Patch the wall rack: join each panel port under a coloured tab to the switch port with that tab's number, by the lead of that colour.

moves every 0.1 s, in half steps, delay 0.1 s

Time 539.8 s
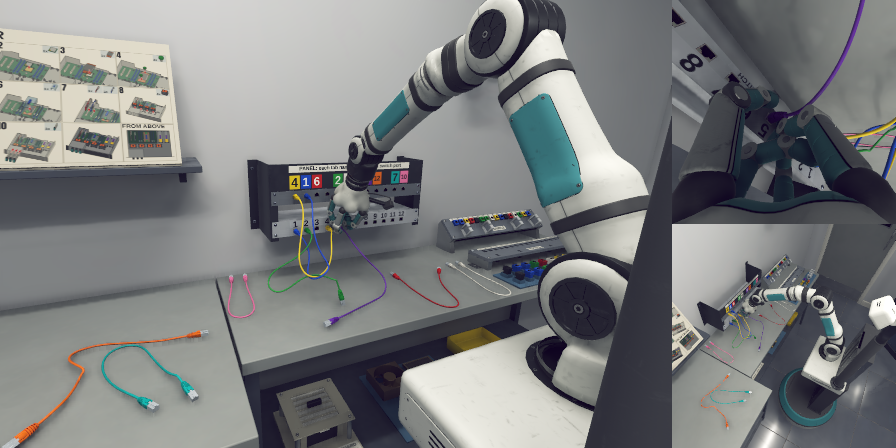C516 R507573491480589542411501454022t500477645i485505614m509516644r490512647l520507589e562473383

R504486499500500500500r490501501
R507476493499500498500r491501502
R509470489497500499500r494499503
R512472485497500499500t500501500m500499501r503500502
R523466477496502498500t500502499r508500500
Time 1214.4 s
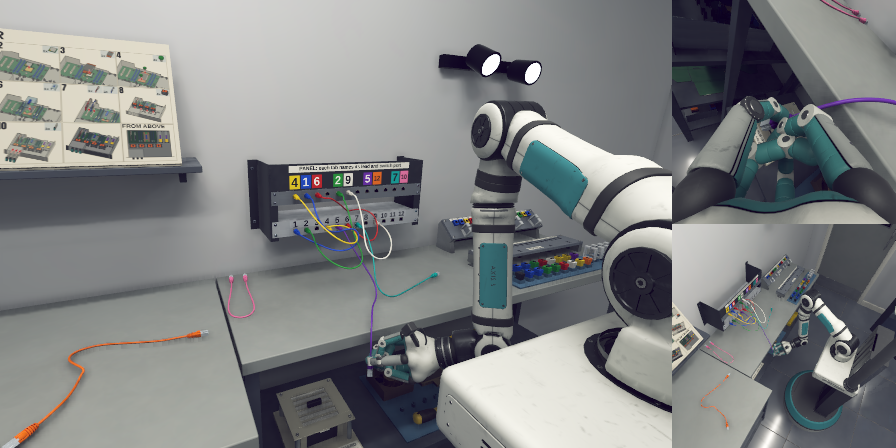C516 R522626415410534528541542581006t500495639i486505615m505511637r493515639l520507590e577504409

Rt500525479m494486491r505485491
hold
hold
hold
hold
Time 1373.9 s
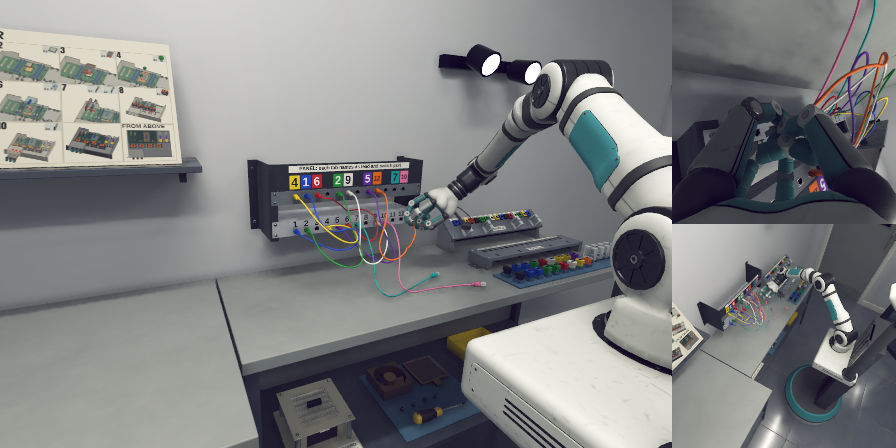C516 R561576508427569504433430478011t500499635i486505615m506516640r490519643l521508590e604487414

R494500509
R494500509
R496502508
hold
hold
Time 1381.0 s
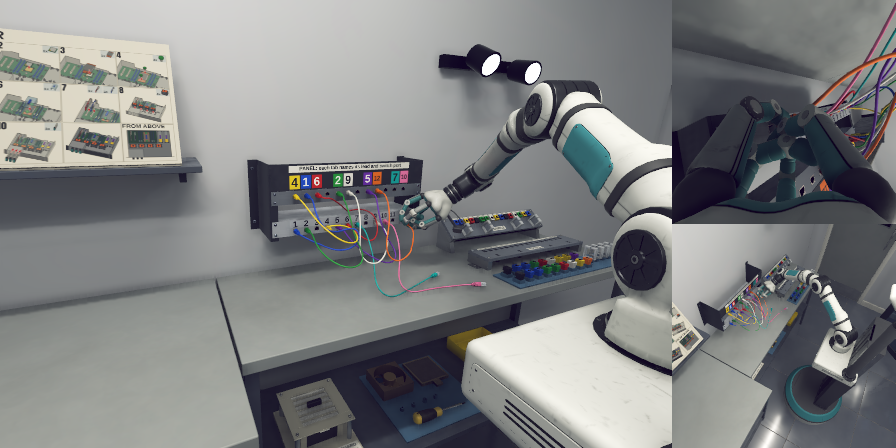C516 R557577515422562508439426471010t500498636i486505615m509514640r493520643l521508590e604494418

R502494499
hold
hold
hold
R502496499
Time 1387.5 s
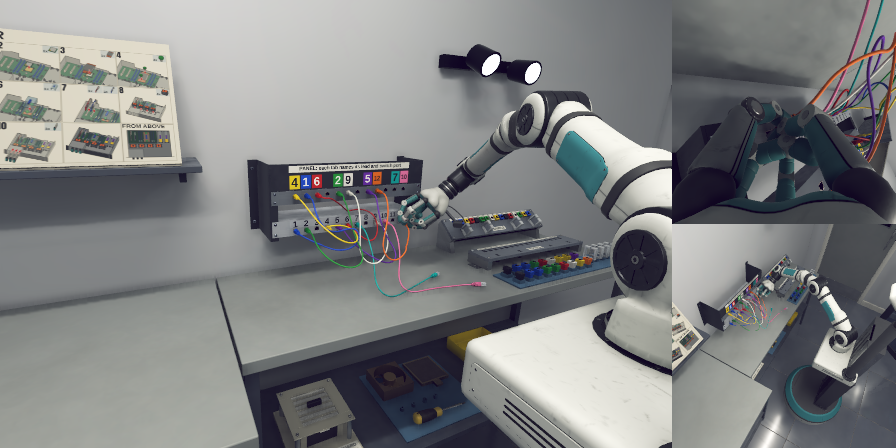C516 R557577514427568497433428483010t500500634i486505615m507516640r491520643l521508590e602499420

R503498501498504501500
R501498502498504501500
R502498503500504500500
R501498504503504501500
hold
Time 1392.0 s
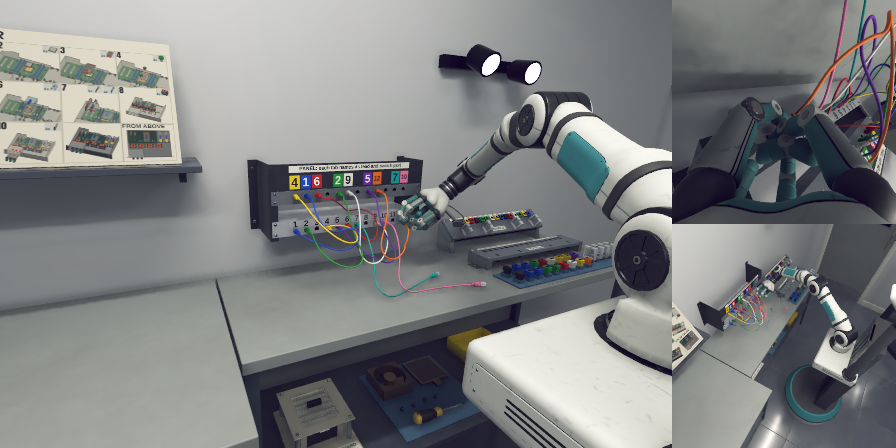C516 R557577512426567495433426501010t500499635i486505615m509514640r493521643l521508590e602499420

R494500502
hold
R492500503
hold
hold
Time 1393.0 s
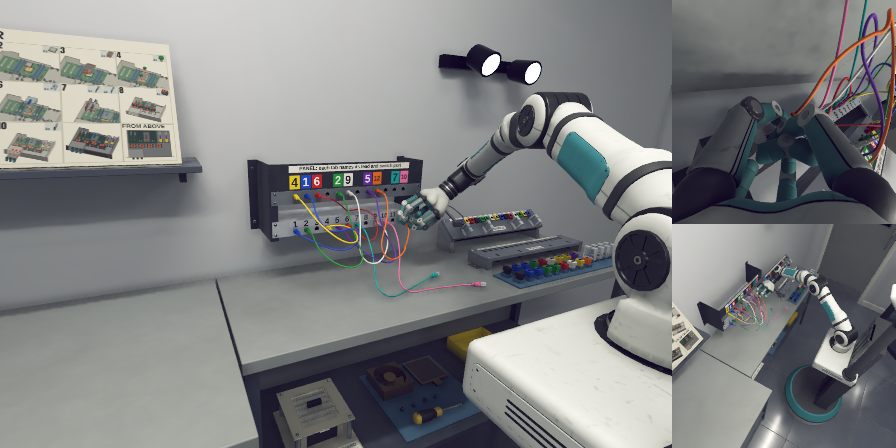C516 R556577513426567495433426501010t500499635i486505615m509513640r494521643l521508590e602499420

Rr497493498
hold
R496500498
R498498497
R499498496499500498500
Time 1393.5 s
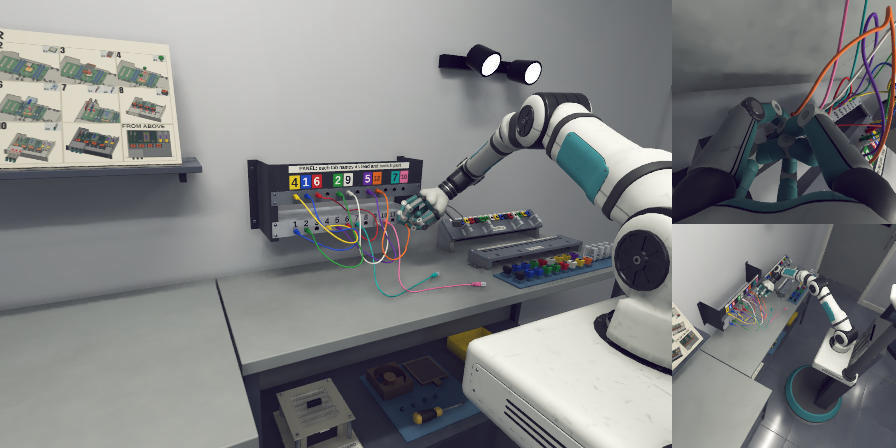C516 R556577513426567495433426502010t500499635i486505615m510513640r496522643l521508590e602499420

R501496494500500500500
R503496493503500501500
R505496489
R505496487503500501500
R505498487504500499500r499493498
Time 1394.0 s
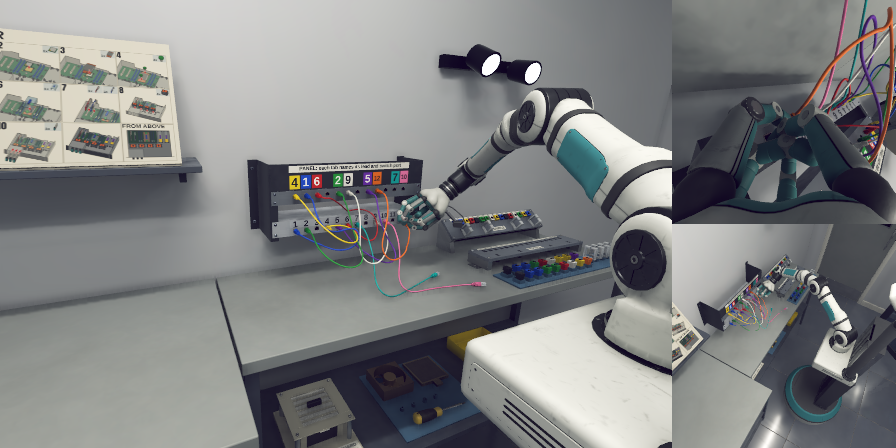C516 R557577512426567496433426501011t500500635i486505615m510514640r494523644l521508590e602497419

R504502492509496499500
R504504495514492500500
R503510501522490500500
R502512503529486500500
R502516503530484501500
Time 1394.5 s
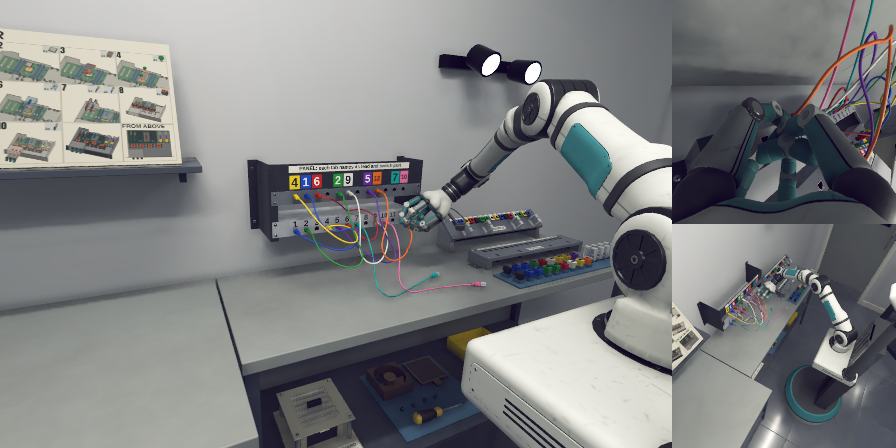C516 R558578510426567499433426492011t500500635i486505615m510514640r494523644l521508590e603494418

R503516505531486503500
R503516505531486503500
R502514503529486504500
R501508502517492503500
R502502499506498501500
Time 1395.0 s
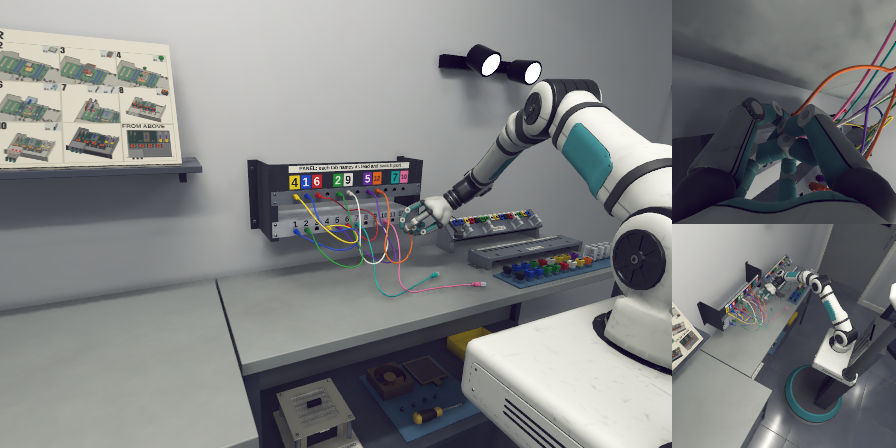C516 R558582512424564507438431463011t500500635i486505615m510514640r494523644l521508590e604494418

hold
hold
hold
R501508502507500503500
R502514506514500503500
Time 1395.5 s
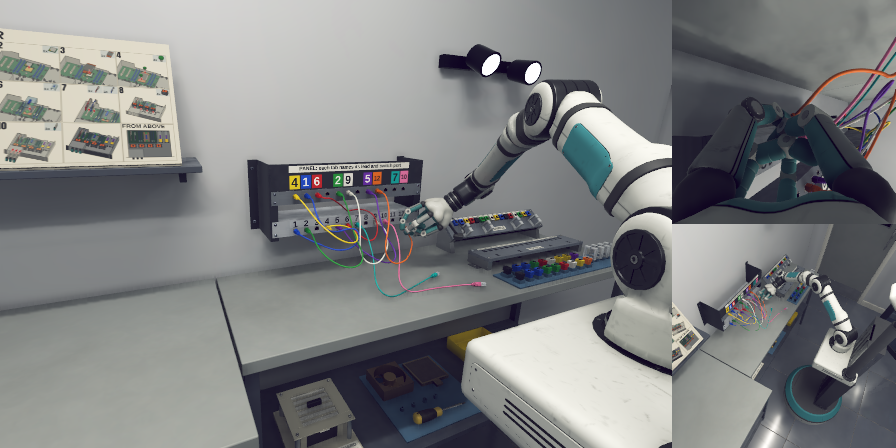C516 R558583513423563509440432458011t500501635i486505615m510514640r494523644l521508590e604494418

R503514508514500503500
R500506507508500502500
R497504509
R493498512
R494498509
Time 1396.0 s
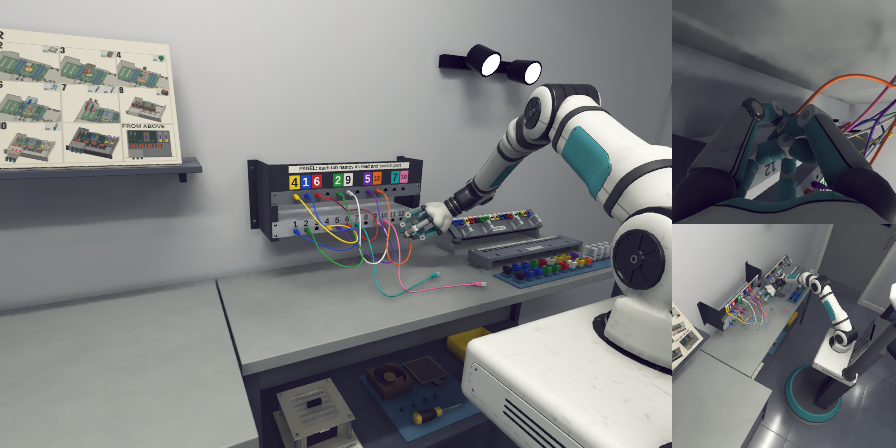C516 R558586515422561514441435453011t500500635i486505615m510514640r494523644l521508590e604496419

R494498509
R496496508
R497494507
Rl498498506
R499494503r498493498l497497510
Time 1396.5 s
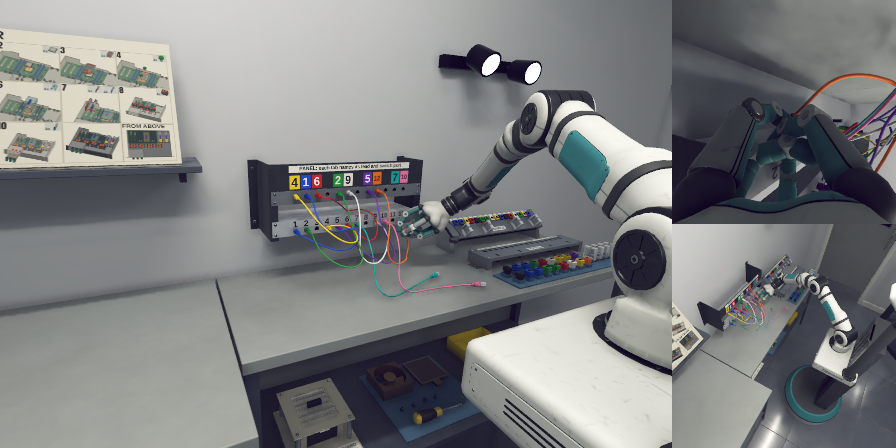C516 R557586518422561514441435453011t500500635i486505614m510514640r494523644l521507588e604498420

R499492503m497488493l497497512
R500492500r498494498l497497512
R500490500m497487493l497497512
Rl496497512
R500490500
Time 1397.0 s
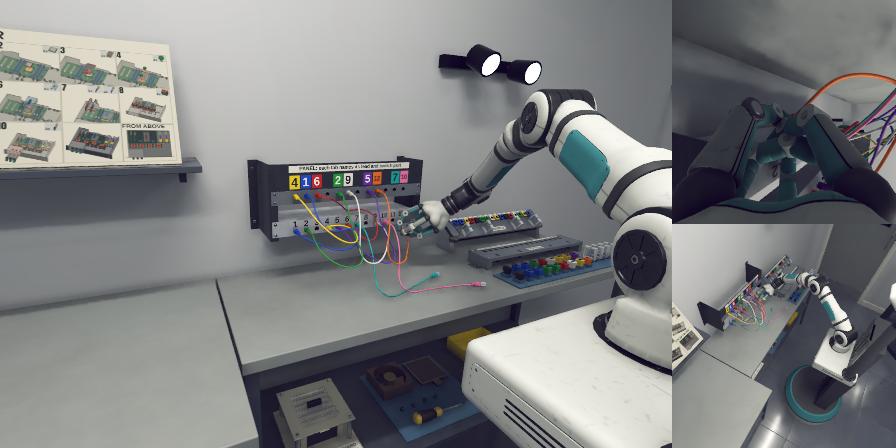C516 R557585518422561514441435453012t500501634i486504614m510515640r493523644l522507590e604498420

R502490499
R502490499
R502488499
Rl496500504
R501488497r498494498l494500505
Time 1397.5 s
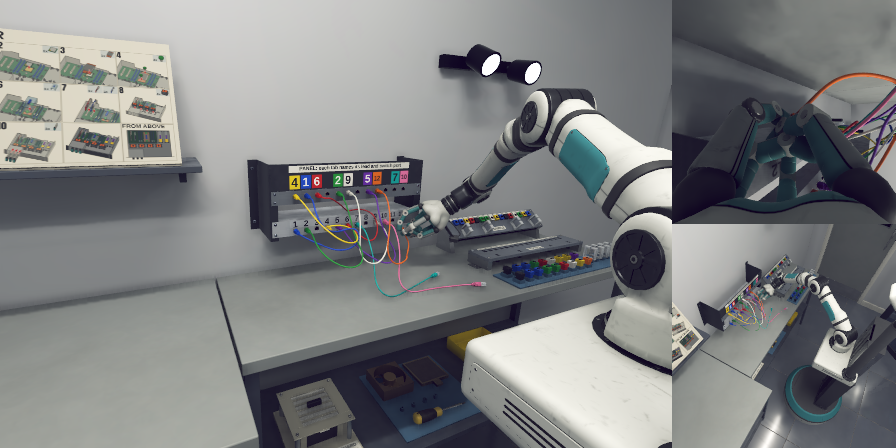C516 R557585518422561514441435453011t500500635i486503614m509514640r493523644l522507591e604497419

Rl494500505
R502488499l495499508
Rl496499512
Rl497498512
hold
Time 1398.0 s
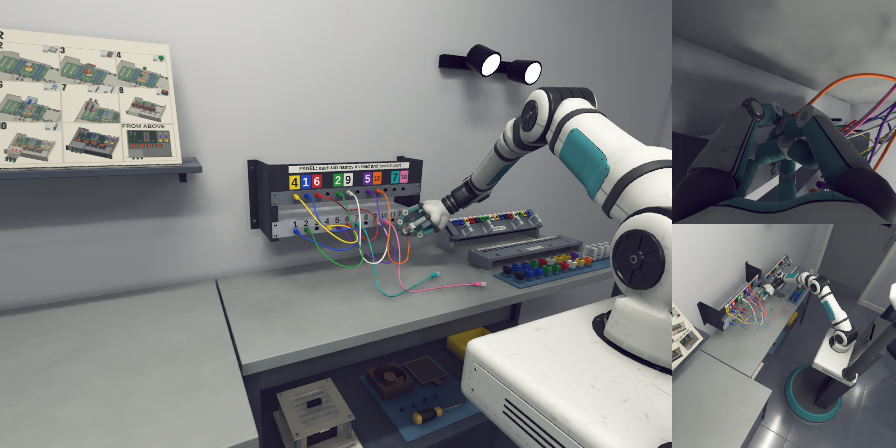C516 R557585517422561514441435453011t500500635i485505614m509514640r492523644l520507589e604497419

hold
R500488500
hold
R499488498l500499505
R499486498l500499507
R499486496
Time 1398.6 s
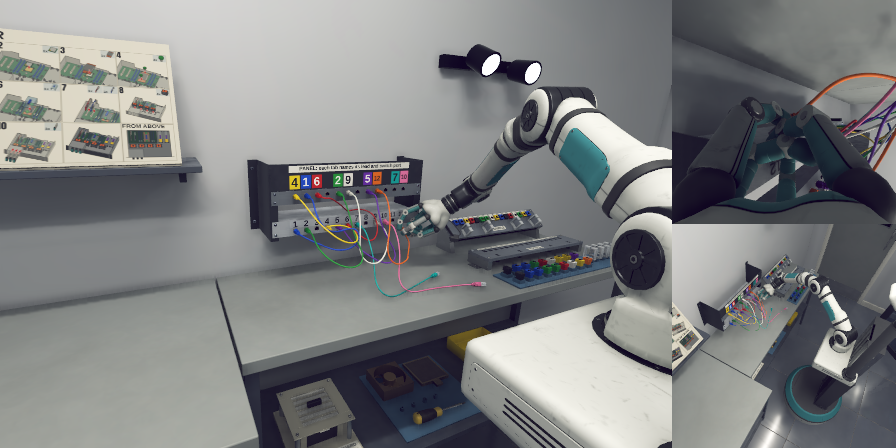C516 R557585517422561513441435453011t500499636i485504614m509514640r492522644l520507589e604497419

Rr498495499l499499505
R499488498l499499504
R499488498l499499503
R498488497
R498488497
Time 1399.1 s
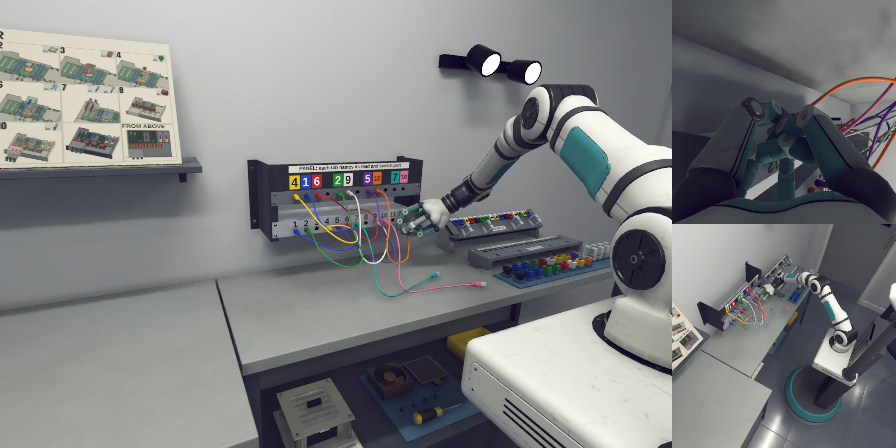C516 R557584517422561513441435453011t500499636i485504614m509514640r490521644l521507589e603496419

hold
hold
hold
hold
hold
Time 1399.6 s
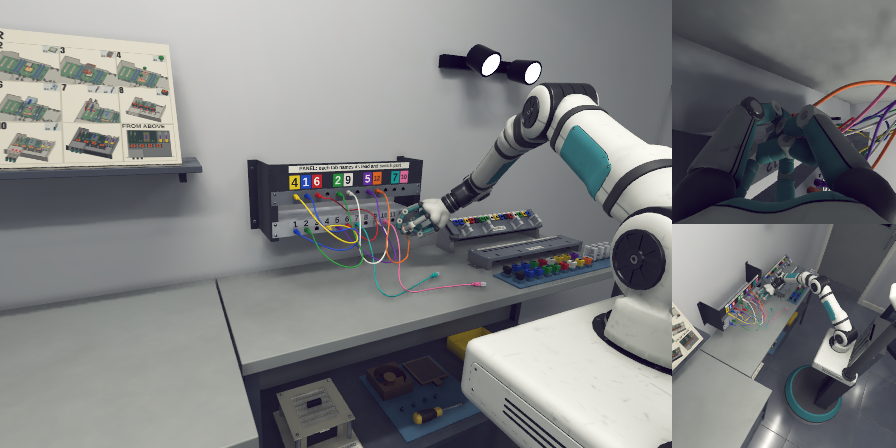C516 R556584516422561513441435453011t500499636i485504614m509514640r490521645l521507589e603495418

hold
R499488498
R498488497
R498488497
R496488498
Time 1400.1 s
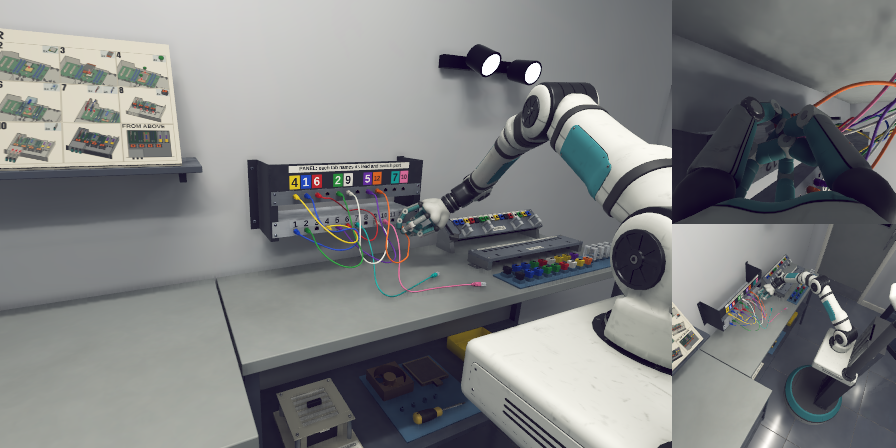C516 R556583516422561513441435453011t500498637i485504614m508514640r490520644l521507589e603495418

Rr499496499
hold
hold
R499494498
R499496498r499496498
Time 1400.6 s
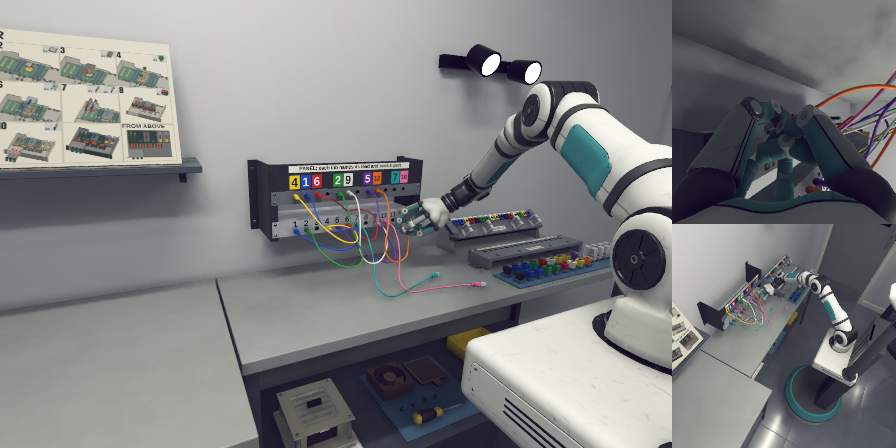C516 R556583516422561513441435453011t500498637i485504614m508514640r488519645l521507589e603494418

R499498498
R499500498
R499502498
R501504497
R503502491
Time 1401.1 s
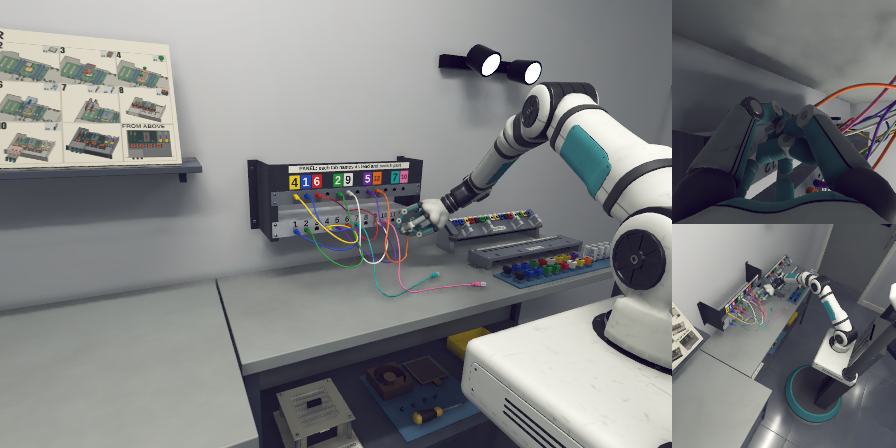C516 R556584516422561514441435453011t500499636i485504614m508515640r488520644l521507589e603495418

R505500487
R507498486r498493498
R507500486t500512490
R507498486
R507494486497502499500t500511490
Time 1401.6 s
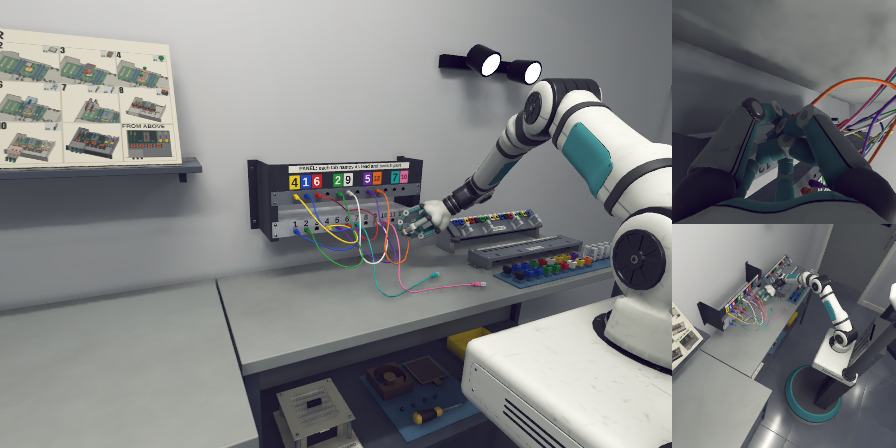C516 R557584514422561514441435453011t500500635i485504614m508515640r488521644l521507589e604493417

R507486488489508495500m498486492r498493498
R505480489481514493500
R503476491478516493500
R504476492478516493500
R504478495481512493500
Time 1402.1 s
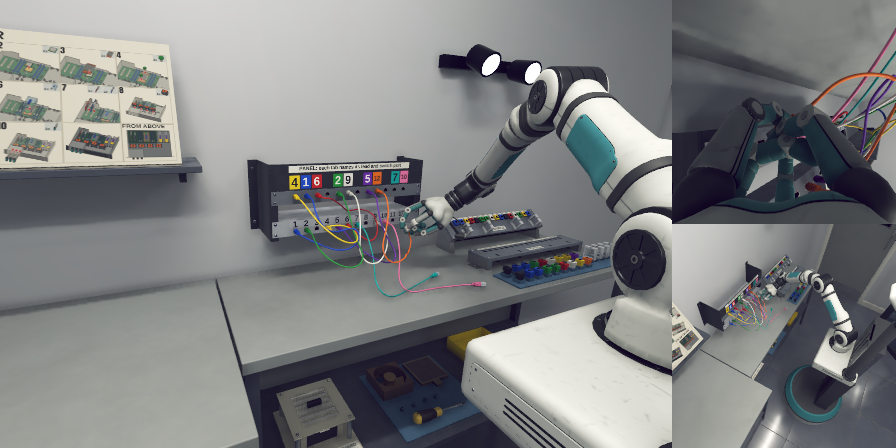C516 R558581511425565513435432466012t500500635i485504614m508515641r488521645l521507589e603488414

R502480499483506497500
R499482503486502497500
R498486501489500498500
R500490500
hold
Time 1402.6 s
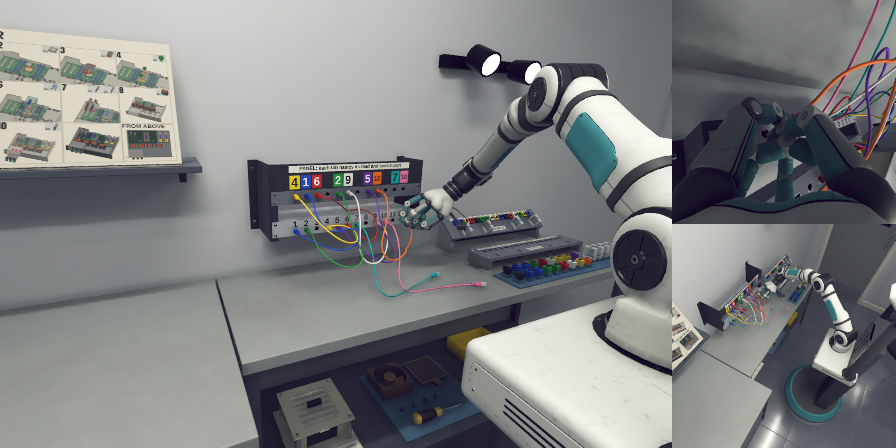C516 R559577511429570508430431480012t500501635i485504614m508515641r488522645l521507589e602488414

hold
hold
hold
Rr502493501
Rr501492500
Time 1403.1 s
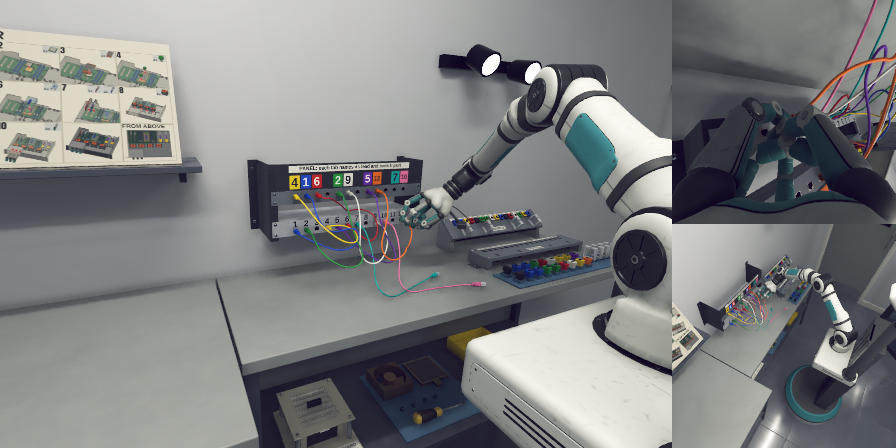C516 R559577511429570507430431480012t500500635i485504614m508515640r488521645l521507589e603488414

hold
Rt500512489r500493499
hold
hold
Rt500511490r501494499
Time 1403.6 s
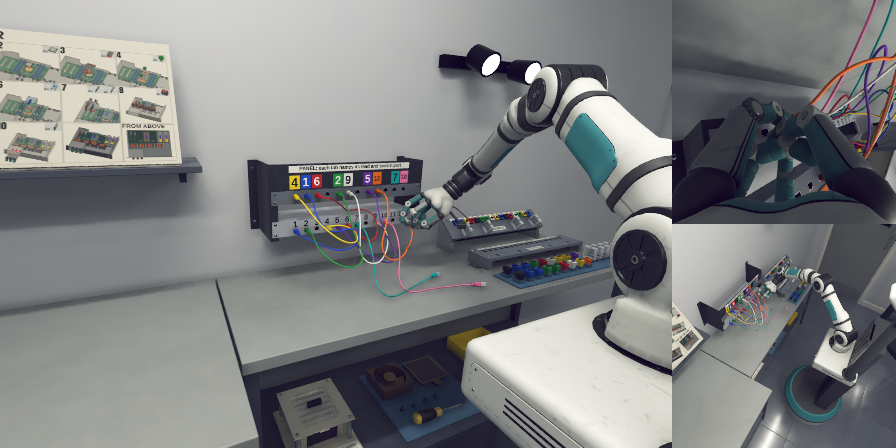C516 R559577511429570507430431480011t500500635i485504614m508515640r488520647l521507589e603488414

hold
hold
Rr504493499
Rt500511490r507488494
Rr507488493
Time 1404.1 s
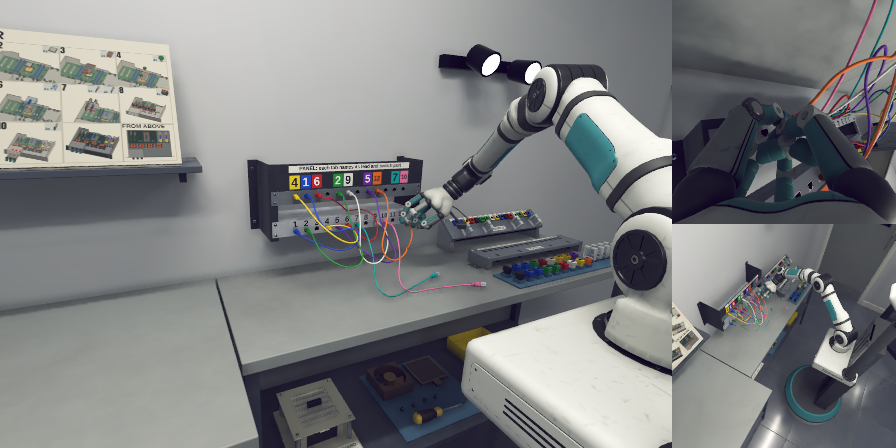C516 R559577511429570507430431480012t500501634i485505614m508515641r488519649l521507589e603488414

Rt500511489
Rr504490495
Rt500512489r503491495
hold
hold
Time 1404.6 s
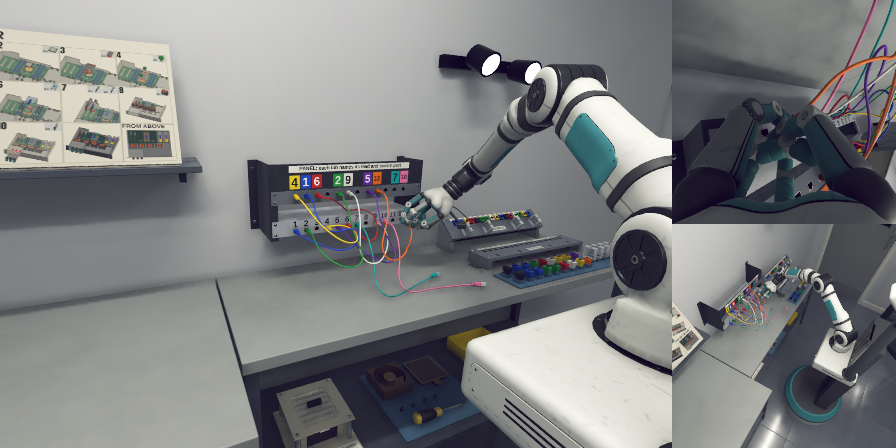C516 R559577511429570507430431480010t500500634i485505614m508515640r489518648l521507589e603488414

hold
R500508500508496502500
R498520501518492505500
R498526501523490506500
R499526503522490504500
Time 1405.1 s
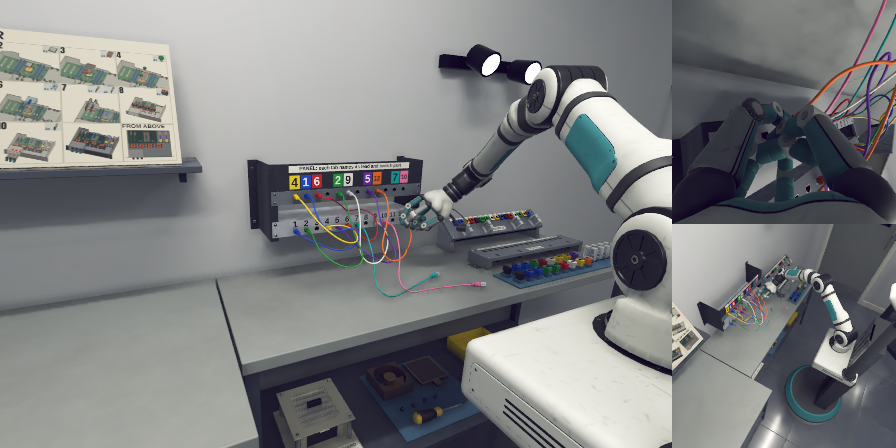C516 R559579511428568509432431474010t500501634i485505614m508515640r489519648l521507589e603489415

R499526503522490504500
R498524504522490504500
R498516504518494505500
R497508507509496503500
R496502508
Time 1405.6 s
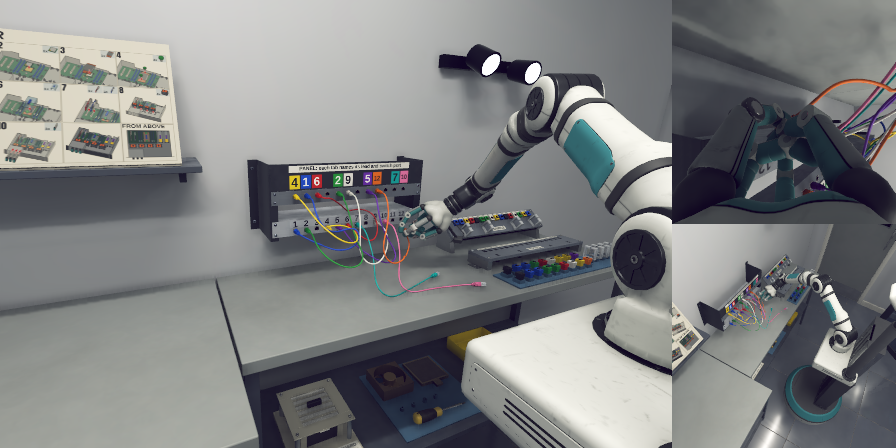C516 R558585513424563516438436455011t500501634i485505614m508516640r489519648l521507589e604492417

R494500509
R495496511
R495496511
R496496508
R496496505
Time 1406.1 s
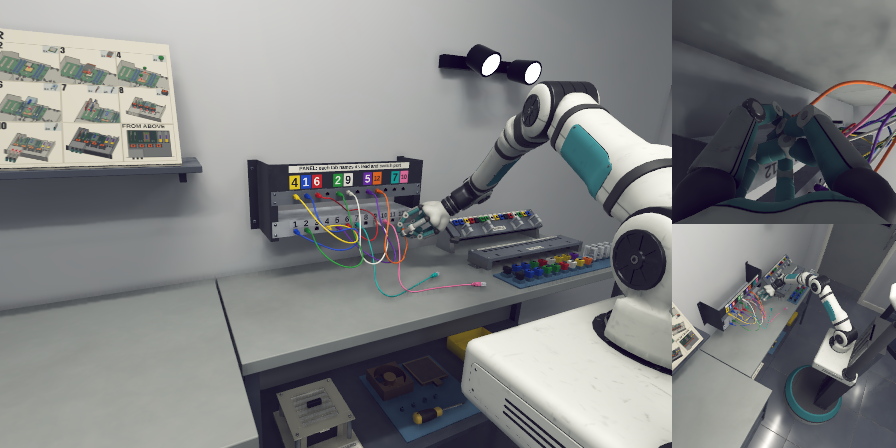C516 R557586516423562516439436454010t500501634i485505614m508515640r489519647l521507589e603495418

R498494501
R500494500
R501492497
R501492497
R501490497
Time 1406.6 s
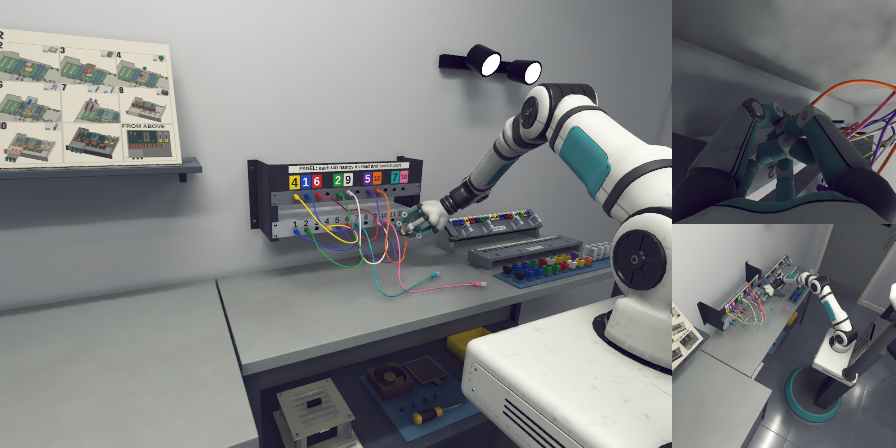C516 R556585517423562516439436454011t500501634i485505614m508516640r489519647l521507589e603495418

R501490497
R501490497
R501488497
hold
hold
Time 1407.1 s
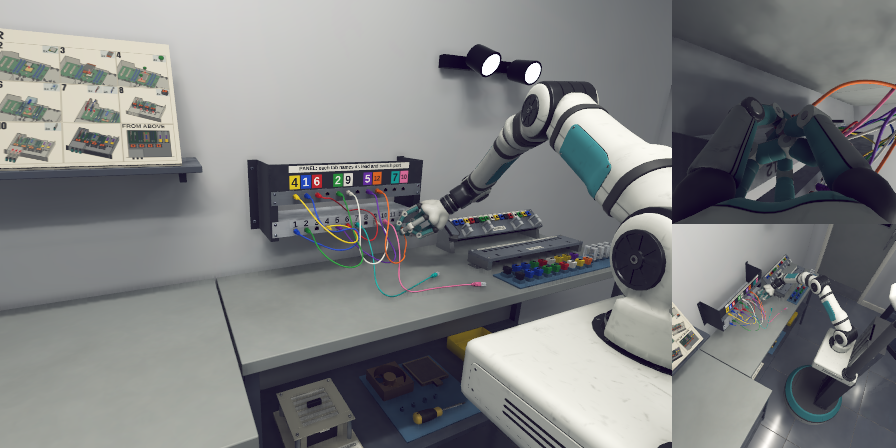C516 R556585516423562515439436454010t500501635i485505614m508515640r489518647l521507589e603494418

hold
Rm498493500
hold
hold
Rm499491498
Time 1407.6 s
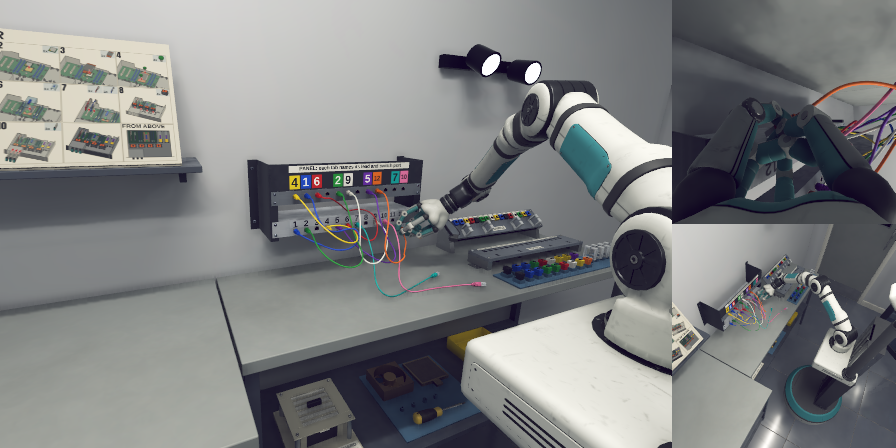C516 R556584516423562515439436454010t500500635i485505614m508516642r489518647l521507589e603494418

hold
Rm498491498
hold
hold
hold
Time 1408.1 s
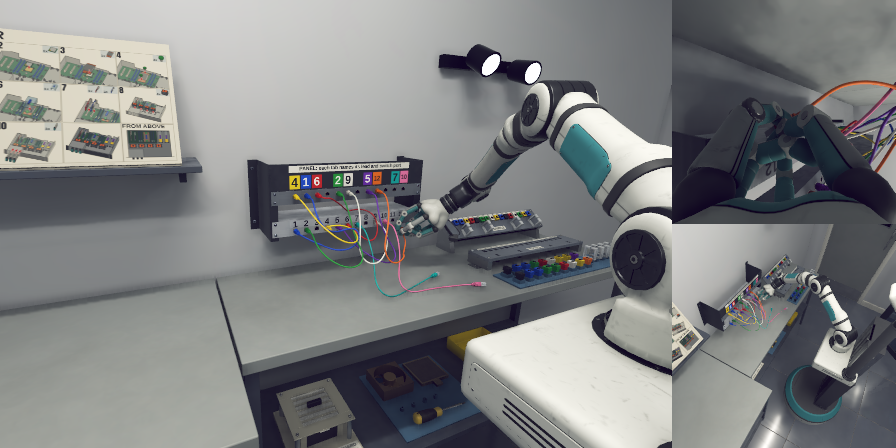C516 R556584516423562515439436454010t500500636i485505614m508516644r488518648l521507589e603494418

hold
hold
hold
R502490499
R502488499
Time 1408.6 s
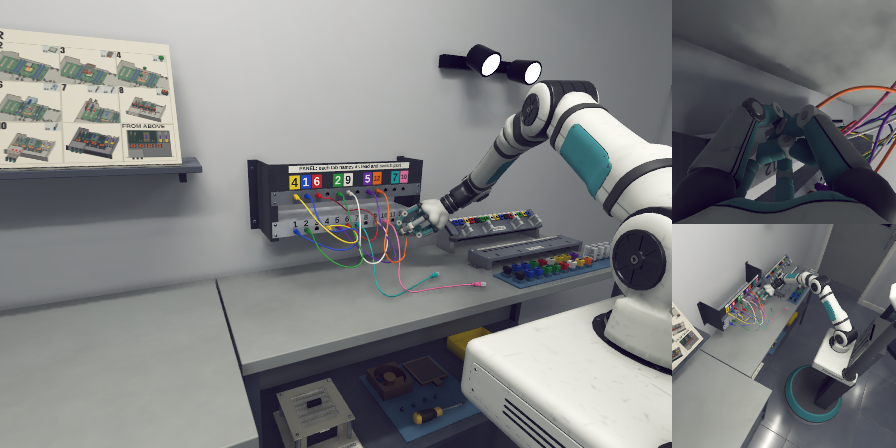C516 R556584516423562515439436454011t500501635i485505614m508516645r488518648l521507589e603494418

R502488499
R502488499
R502488499
R502488499
R502488499
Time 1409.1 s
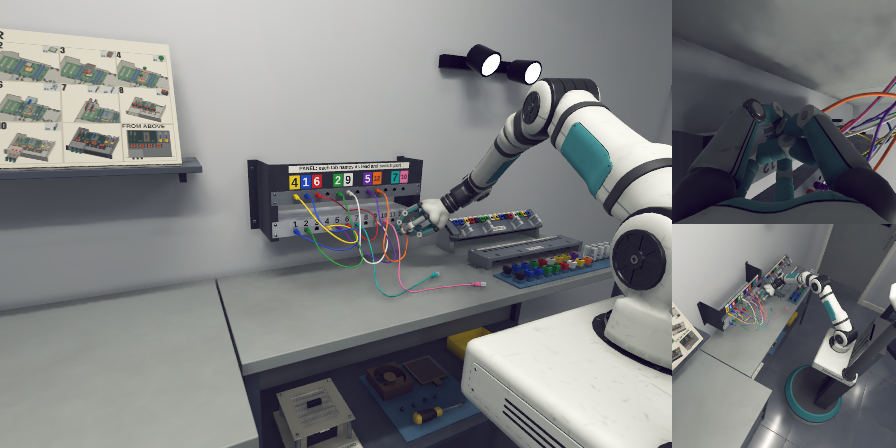C516 R556584516423562515439436454011t500502634i485505614m508515645r488518648l521507589e603493417

R502496496t500509491m499494498
R502496496
Rl499499505
hold
hold
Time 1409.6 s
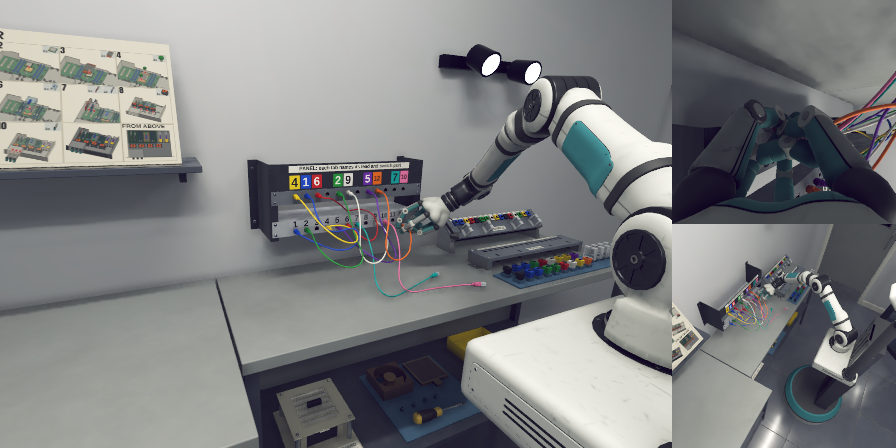C516 R556582516423562516439436454011t500505631i485506613m508512644r488518647l521508588e603493417

hold
R502498499
hold
hold
hold
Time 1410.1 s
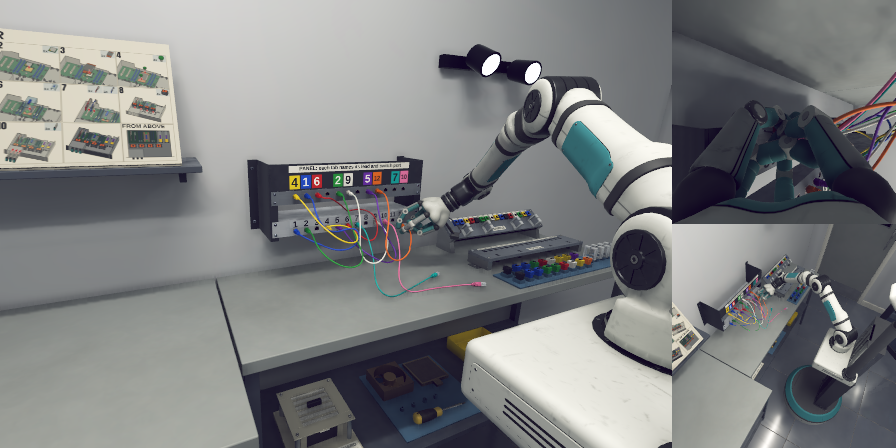C516 R556582516423562516439436454011t500505631i485506612m507512644r488518647l521508588e603493417

hold
hold
hold
hold
hold
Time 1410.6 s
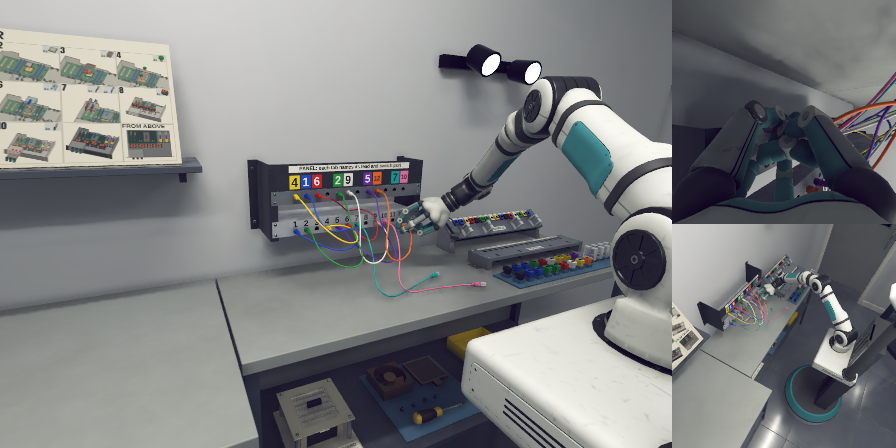C516 R556582516423562516439436454011t500505631i485506612m507512644r488518647l521508588e603493417

hold
hold
hold
hold
R503500491
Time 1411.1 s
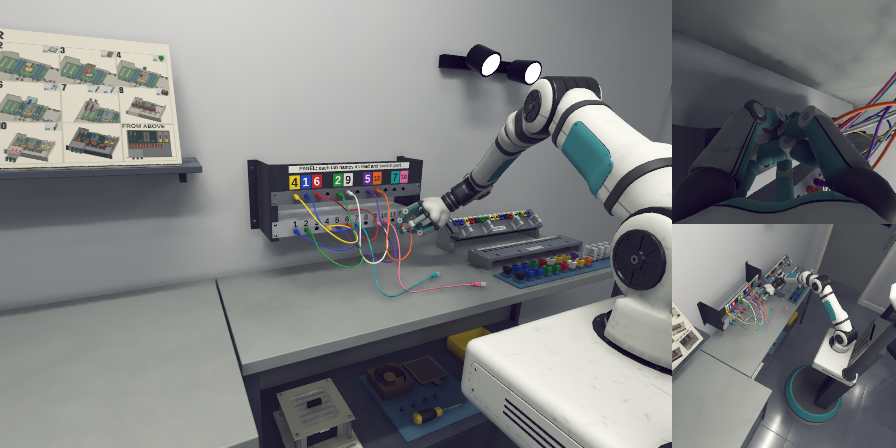C516 R556582516423562516439436454011t500505631i485506612m507512644r488518647l521508588e603493417

R506502484
R509502482
R508502480499502498500
R513500469494508494500
R519496456489516491500
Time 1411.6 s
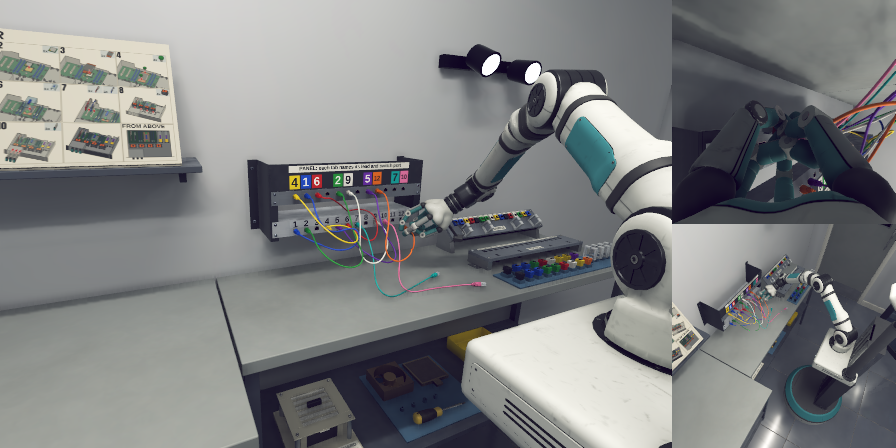C516 R558583512423562516438436454011t500505630i485506612m507512644r488518647l521508588e604490416

R523496448487522487500
R523496448485524486500
R521498449484524487500
R521500452482526488500
R519502456482526488500
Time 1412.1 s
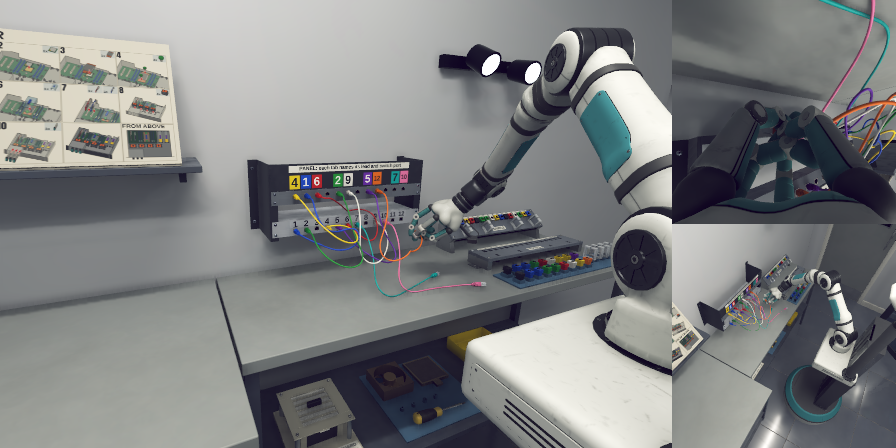C516 R564583500434572522425439475011t500506630i485506612m507512644r488518647l521508588e603477405

R515502458482526488500
R511504463481528489500
R509506467482528491500
R510508469480528492500
R511508471480528492500
